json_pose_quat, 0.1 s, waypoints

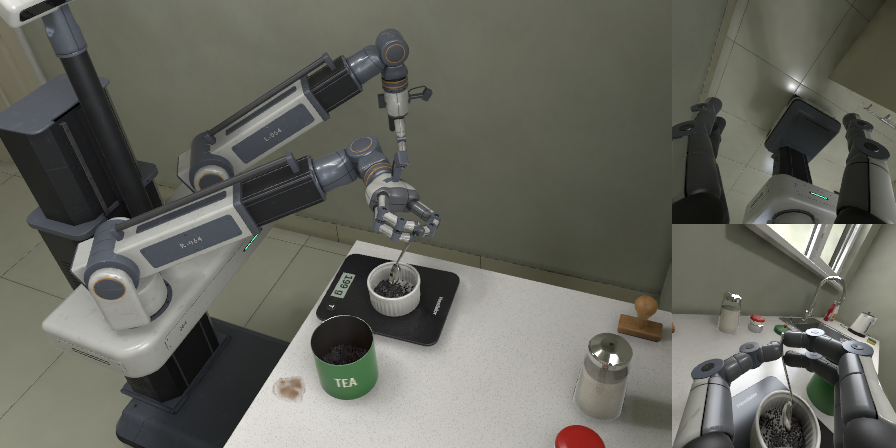R 658 -58 163, 68 -73 1, -68 -63 38, 0, tips 0 -10 129, 12 6 130, -12 7 130. L 422 429 -16, 0 0 -100, 47 -88 0, 126, tips 0 75 145, 12 -74 147, -12 -74 147. Camera 945 -734 827, -41 64 -65, 89 44 -13
{"right": {"position": [0.658, -0.058, 0.163], "rotation": [0.404, 0.687, -0.149, 0.586], "gripper": 0.000, "thumb": [0.000, -0.010, 0.129], "index": [0.012, 0.006, 0.130], "middle": [-0.012, 0.007, 0.130]}, "left": {"position": [0.422, 0.429, -0.016], "rotation": [0.000, -0.970, -0.241, -0.002], "gripper": 0.126, "thumb": [0.000, 0.075, 0.145], "index": [0.012, -0.074, 0.147], "middle": [-0.012, -0.074, 0.147]}}

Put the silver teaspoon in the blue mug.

{"right": {"position": [0.646, -0.069, 0.193], "rotation": [0.390, 0.679, -0.177, 0.597], "thumb": [0.000, -0.006, 0.127], "index": [0.012, 0.004, 0.128], "middle": [-0.012, 0.003, 0.128]}, "left": {"position": [0.421, 0.430, -0.015]}}
